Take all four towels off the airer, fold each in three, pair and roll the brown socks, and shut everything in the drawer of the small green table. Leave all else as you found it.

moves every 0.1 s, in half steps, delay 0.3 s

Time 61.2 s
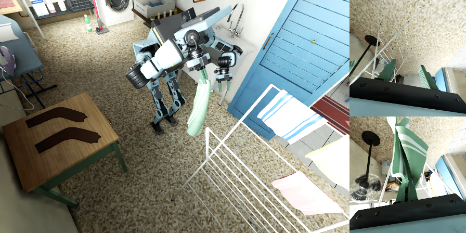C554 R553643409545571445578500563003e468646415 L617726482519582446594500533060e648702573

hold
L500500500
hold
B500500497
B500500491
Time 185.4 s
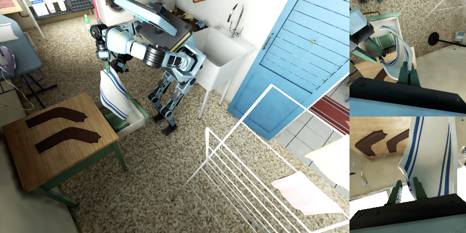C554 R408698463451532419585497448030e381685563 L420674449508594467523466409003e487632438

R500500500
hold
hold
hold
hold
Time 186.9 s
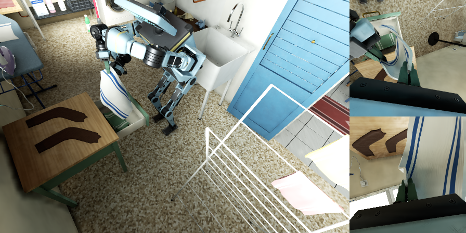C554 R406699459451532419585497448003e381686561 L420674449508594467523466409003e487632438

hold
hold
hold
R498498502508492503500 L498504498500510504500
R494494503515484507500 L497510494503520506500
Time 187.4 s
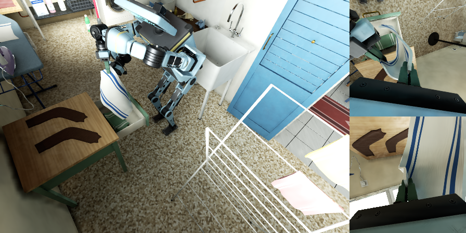C554 R406699459451532419585497448003e381686561 L420674449508594467523466409003e487632438

R494492503519480508500e488460523 L497512492503522506500
R492496503519480508500e490458523 L497512492503522506500
R492496505519482508500 L497512494503522506500
R494496505519482508500 L497512494503524506500
R494496505521480508500 L497512494503524506500
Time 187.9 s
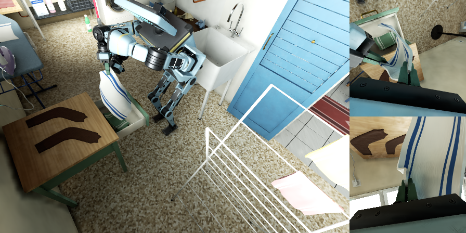C554 R405698460459538417590506458003e379682565 L420676448500595467511468406003e489633435

R494494505521480508500 L497512494503524506500
R494494505519480506500 L495512494503524506500
R492496505519482506500 L498512496502524504500
R492496505519482508500 L498512496502524504500e518510482
R494494505519480508500 L497512494503524506500e520508482
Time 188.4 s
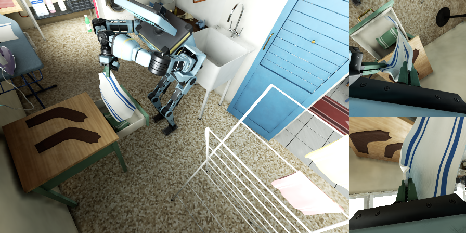C554 R403697461470551419595519476003e378672570 L419679446489595471492470405003e494636429

R494494505519480508500 L497512494503524506500
R492494505519482508500 L498512496503524506500
R493496507519482508500 L498512496503524506500
R493496507519482506500 L497512494503522506500
R493496507521482506500 L497512494503522506500
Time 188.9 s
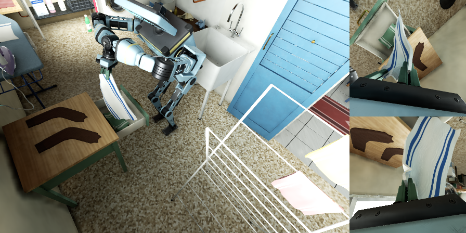C554 R402696462479563425596528497003e378663572 L418682445478595477473471408003e498639424

R493494507521480508500e506474495 L497512494503524506500
R493494507519480508500e506476495 L498510496503524506500
R493494507519480508500e505480493 L500512496503524506500
R493496507519482508500e507482487 L500512496502524504500
R493496507519482508500 L498510496503524506500
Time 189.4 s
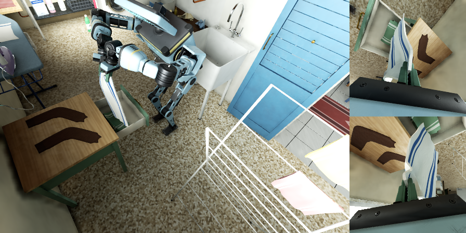C554 R399695464487574435592533519003e379657572 L417685444469594485455471415003e503644419

R493494507519480508500 L498512496503524506500
R493494507519480508500 L499512494503522506500
R491494507519482508500 L500512496503522506500
R491494507519482508500 L500512496503524506500
R491494507519482508500 L498512496503524506500
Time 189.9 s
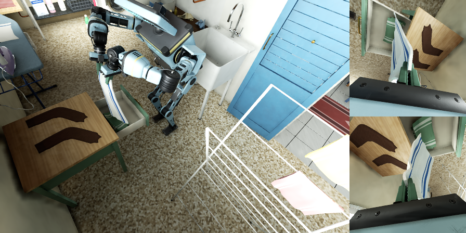C554 R398693466492584447584534541003e380652570 L417689443462592495439471426003e507649415

R491494507519482508500 L500510496502522504500
R494496505513488505500 L500506498500514502500e506502497
hold
hold
hold
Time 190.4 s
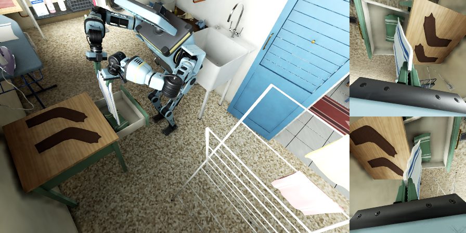C554 R395692468493592461574531560003e382650565 L417692442458591505427469439003e511655412

hold
hold
hold
hold
hold
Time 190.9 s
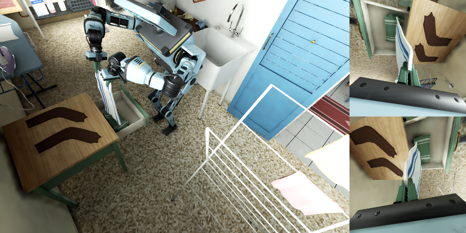C554 R395692468493592461573531560003e383649564 L417692441458590505426469440003e511654412

hold
hold
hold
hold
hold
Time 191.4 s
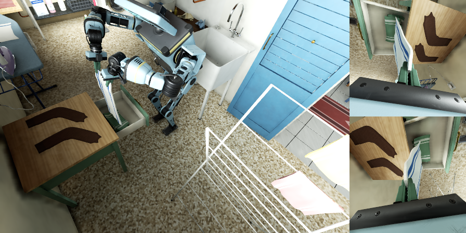C554 R395692468493592461573531560003e383649564 L417692441458590505426469440003e511654412

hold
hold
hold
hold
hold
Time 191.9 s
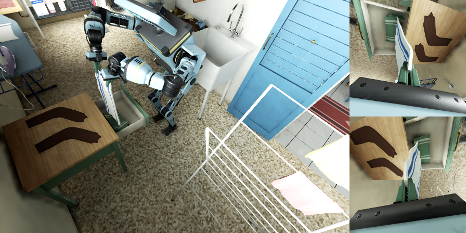C554 R395692468493592461573531560003e383649564 L417692441458590505426469440003e511654412

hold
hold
R489508491 L491512491
R480516482502500498500 L480522482502500498500
R473522477 L473528477504500498500
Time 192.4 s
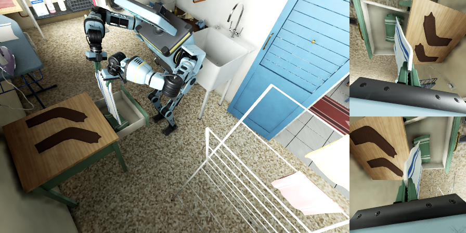C554 R395692468493592461573531560003e383649564 L417692441458590505426469440003e511654412

R473520477502500498500e504508481 L473526477502502498500
R476520478502500496500 L476526478502500498500
R476518478 L476524480502500498500
R476520478502500498500 L476526478502500498500
R476522480502500498500 L478528480502500498500
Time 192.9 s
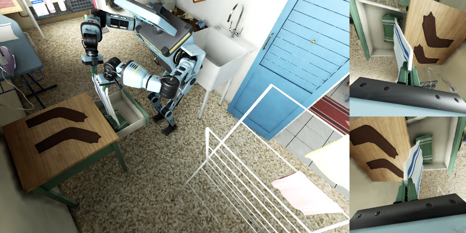C554 R389696463495593463574529561003e383652560 L411698436459591507426472440003e508658412

R491530493 L491534493
R509538507 L509540507e506510495
R520540518 L522538516
R526536521 L526536521
R529536523 L529536523
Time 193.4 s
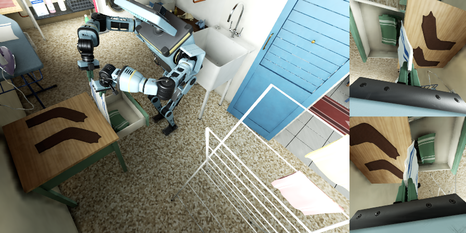C554 R385703459497593463575526561003e384656556 L406706433461592509425474439003e503662414

R529534523502500498500 L529534523
R529532523e494504517 L529532523502502498500
R526530521 L526530521
R524528520 L524528520
R524528518 L522526518
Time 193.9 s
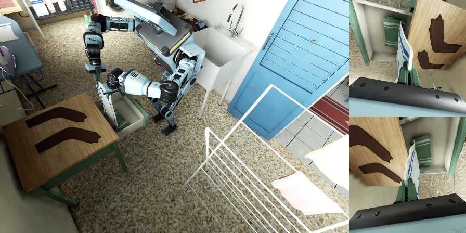C554 R392713465497593464575526561003e381660560 L414715439461592508425473439003e509666411

R524528518 L522528520e510502497
R522528520 L524530520e510504497
R522528520 L524528520
R524528518 L524528518
R515516510 L513516511
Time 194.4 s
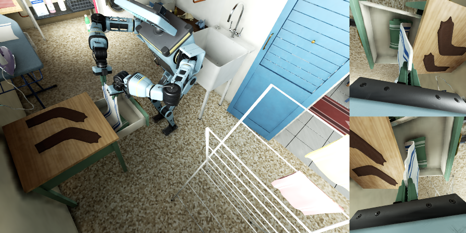C554 R399721470497593464575526561003e380662564 L420723444461592509425474439003e512669409

hold
hold
hold
R500500500
hold
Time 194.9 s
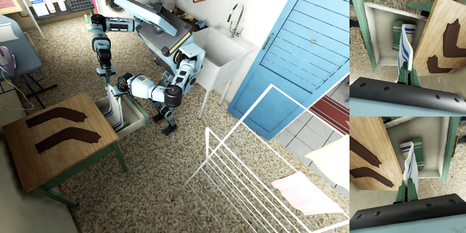C554 R402725473497593464575526561003e379664565 L424728447461592509425474439003e515671409

hold
hold
hold
hold
hold
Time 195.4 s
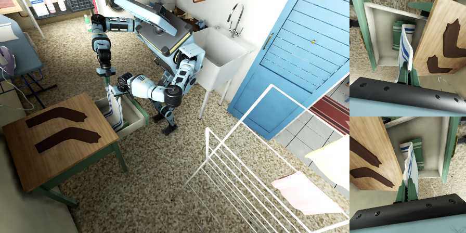C554 R402725473497593464575526561003e379664565 L424728447461592509425474439003e515671409

hold
hold
hold
R498518500502498500500 L498514498500500498500
R494534499504498498500 L496528496500500496500
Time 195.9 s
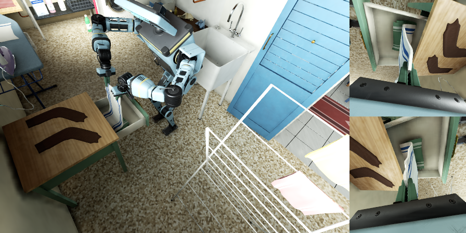C554 R402725473497593464575526561003e379664565 L424728447461592509425474439003e515671409

R489542493506500495500 L491536493502500496500
R485540490504500496500 L485538488504500496500
R485540488504500496500 L484540486504500496500
R484538486504500496500e504518483 L484538486504500496500
R484538486504500496500e506516479 L485538488504500496500
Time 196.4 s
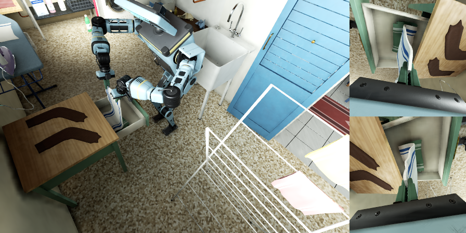C554 R400732472499594466575523562003e379667564 L422734446463593510425477439003e513673409

R483538488504500496500 L484540486504500496500
R480540486 L482540484
R478540482 L478540482e481516510
R478540482 L478540480
R478542482498498502500 L478540480498500500500
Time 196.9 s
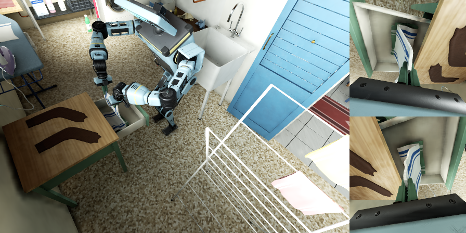C554 R396743468503595469576518562003e380673559 L418744441467594513424482438003e509679411

R478542482 L478542482
R478540482498500502500 L478542482498500502500
R476540482 L478540480
R478542482498500502500 L478540480498500502500
R478540482 L478540480
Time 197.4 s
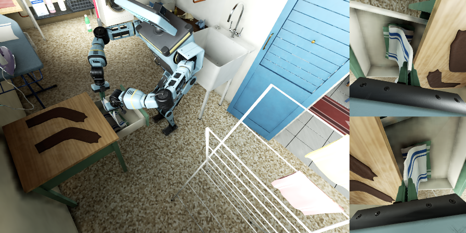C554 R390754463502595469576519563003e383681555 L411755437467594512424481438003e503685414

R480538484 L480538484
R487522489 L489524489
R496508496500500502500 L496508496
hold
hold
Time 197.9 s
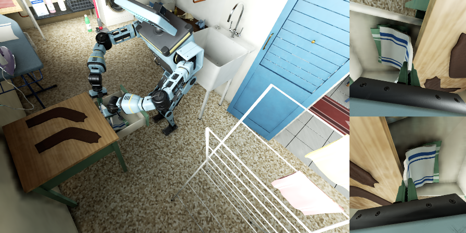C554 R384765459501595468576520562003e386688550 L406766432466593511424480438003e499692418

hold
hold
hold
hold
hold
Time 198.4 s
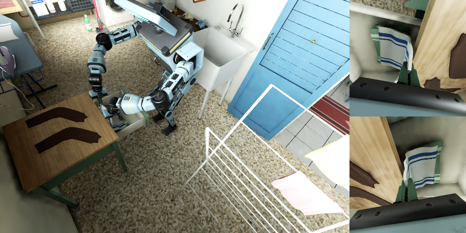C554 R384765458500595467576521562003e387689549 L405766431465593511424479438003e498693419

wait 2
R500512502498500500500e498500502 L502512500496500502500
R500526502496500502500 L504522502494500503500e500502500
R502530504496500504500 L504528502494500503500e500504502
R502528504496500504500 L502524502494500503500
R502532504496500504500 L506530501494500503500
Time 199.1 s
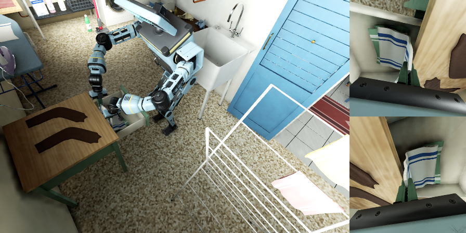C554 R384767459500594467576522562003e386689549 L406768432464593510424477438003e498693418

R502532504496500504500 L506528501494500503500
R507528505495500507500 L506526503492500505500
R509526509493500509500 L509526507493500507500
R509526509493500509500 L511528507493500509500
R511526509493498509500 L511526507493500509500
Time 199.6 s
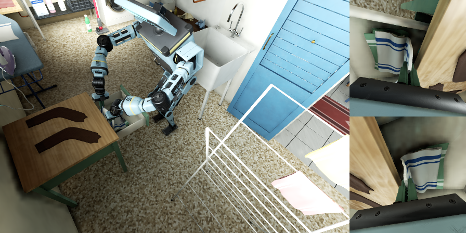C554 R384775459496593463575527561003e387693550 L407775432462592505425472439003e499695419

R511528509495500509500 L511526507493500509500
R511526509495500509500 L511526509493500507500
R511526509493500509500 L511526509493500507500
R509526509493500509500 L511526509493500509500e510516501
R511526511493500509500 L511526509493500509500
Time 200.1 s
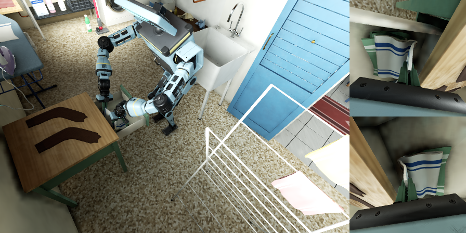C554 R387782462489590458572536559003e387696553 L410783434455589499428463441003e502699419

R513522511491500509500 L513524511491500509500
R515522512491500509500 L515524512491500509500
R515522512493500511500e505524512 L515522512493500511500
R515524512493500511500e505524512 L515522512493500511500
R517524512493500509500 L515522510493500509500
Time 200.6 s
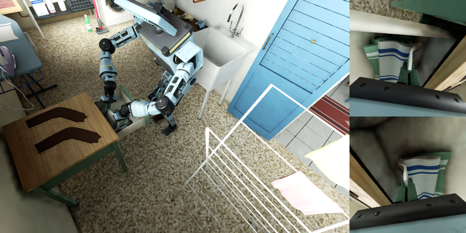C554 R390789464482586451569546556003e388702556 L413789437448585493431454444003e505705419

R515522512493500509500 L515522512493500509500
R513520511493500509500 L513520511493500509500
R509514507495500507500 L509514507495500507500
hold
hold
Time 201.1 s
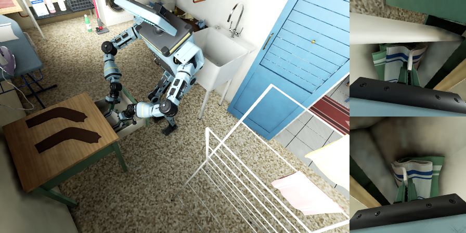C554 R395795468475581446565555553003e389710560 L417795440441580488435445447003e511713421

hold
R500502502500500500510 L502502502500500500510
R502502502500500500517 L504504502500500500517
R502504502 L504504502
L502502502
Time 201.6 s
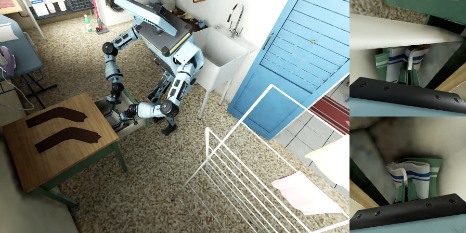C554 R395796468474579445564557552005e390712561 L418796441440579487437442448003e513715422

hold
R502498502 L502498502
R509492507502500498500 L507492505502498496500
R513484511504500496500 L513484511503498494500
R515480512505500493500 L516480514505500493500
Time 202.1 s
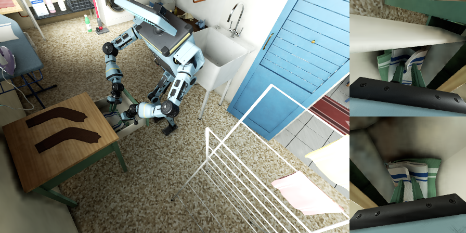C554 R396797469473579445564557552020e391713561 L418797441440579487437442448020e513716422

R516480514505500493500 L516480514505500493500
R518480514505500493500 L515480512505500493500
R515478512505500493500 L515478512
R509468509 L511468509502500498500e503476486
R504458504 L505458506
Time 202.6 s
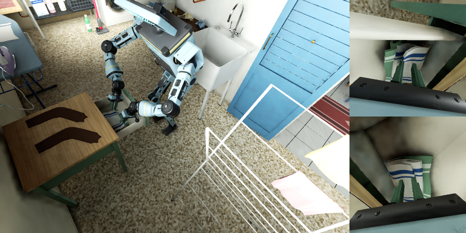C554 R399792472477582448566552554020e388710563 L422793444444582489434448446020e514713420

R502452500 L502452502
R502458502e488470501 L502456502
R502474502e494480499 L500474502
L500492500
R500500500
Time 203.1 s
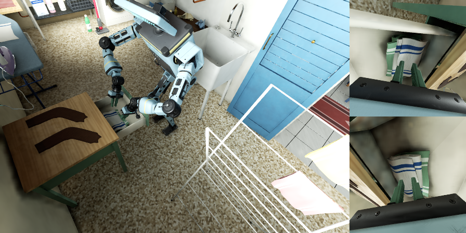C554 R401782473479584449567550555020e385704565 L424782446445583490433449445020e516707416

hold
hold
hold
R495516490502502502495 L489514495498498498495
R488532483504504504490 L481530492495496494490
R488538481507504505500 L479538490495496494500
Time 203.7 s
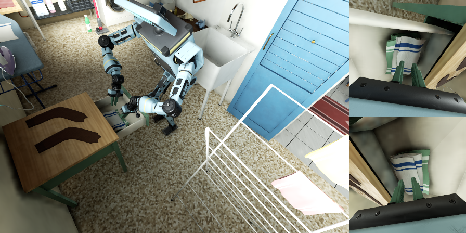C554 R402780474479584449567550555020e384701565 L424780446445583490433450445020e516705415

R486536483505504506497 L479536490495496494497
R486536483505504506500 L481534490493496495500
R486536483505504506495 L481534492493496495495
R486536481507504505500 L479536490493496495500
R488534485506504503500 L481534492494496497500
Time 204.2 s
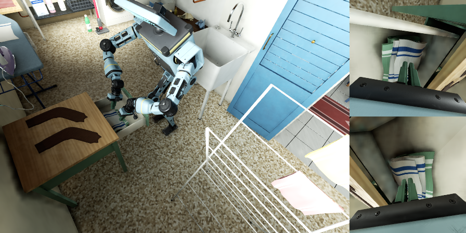C554 R399788470475585454567550555004e388705559 L419788444449585485433450445005e510708419

R493520491 L489520495
R498506498500500502500 L496506498
L498498498500500500500
hold
L500500500
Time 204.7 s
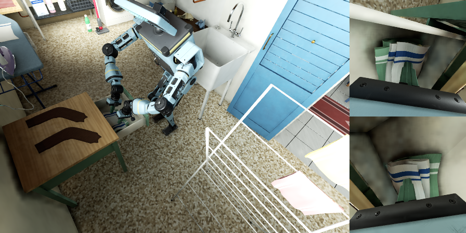C554 R396796466471586458567550555000e393710553 L415796442453586480433450445000e503713424

hold
R500504500 L500504502
R500508500 L500508500
R500510500 L500510500
R500510500 L500510500
R500510500 L500510500
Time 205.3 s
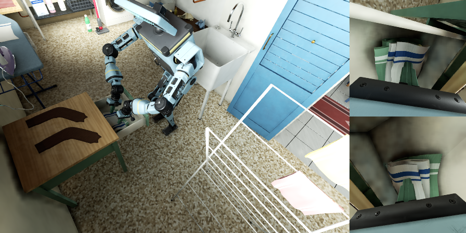C554 R396796466470586458567550555000e393710553 L415796442453586480433450445000e503713425

R500510500 L500510500
R500510500e503500494 L502510500
R500510500 L502510500
R498508500 L500510500
R500508500 L500510500
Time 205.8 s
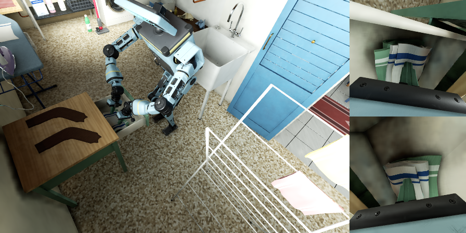C554 R396799466470586458567550555000e394712552 L415799442453586480433450445000e503714426

R500510500 L500510500
R500510500 L500510500
R500510500 L500508502
R500510500 L500508502
R500510500 L500510500
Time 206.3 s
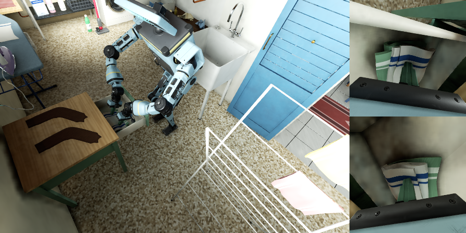C554 R396802466470586458567550555000e395712551 L415802442453586480433450445000e503716427

R500510500 L500512500
R500510500 L500512500e492500505
R500500500 L500500500e500500500
hold
hold
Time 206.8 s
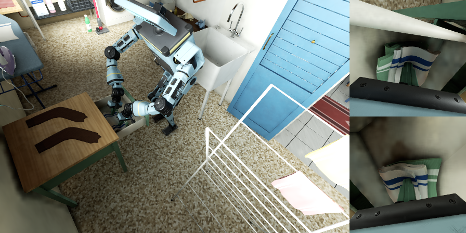C554 R396804466470586458567550555000e396714551 L415804442453586480433450445000e503717428

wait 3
R498502496 L498502496500498498500
R493502495 L493502493
R491502493 L491500491
R489500491 L491502491
R489502491500502498500 L491502491
